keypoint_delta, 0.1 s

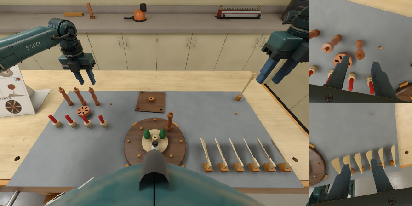R 333 230 312, 0 100 0, 100 0 -1, 36. L -297 359 465, 0 100 0, 100 0 0, 40. Base. Head 0 47. Camera 522, 0 73 68, 100 0 0

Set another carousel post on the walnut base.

R500500500 L499508501500500500500500500
